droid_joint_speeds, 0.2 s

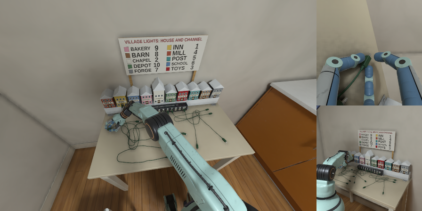R joints -25 73 40 -121 -63 123, 538 500 821, -20 79 -57, 70 53 48, 23, tips 0 -18 146, 17 10 146, -18 9 147. Torso joints 253. Base. Camera 54 198 1503, 69 -10 -71, -14 -99 0

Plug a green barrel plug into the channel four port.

[0.00, 0.00, 0.00, 0.00, 0.00, 0.00, 0.84, 0.000, 0.005, 0.001, -0.007, -0.003, 0.003, 0.013, -0.005, 0.000, 0.000, 0.000, 0.000, 0.00]
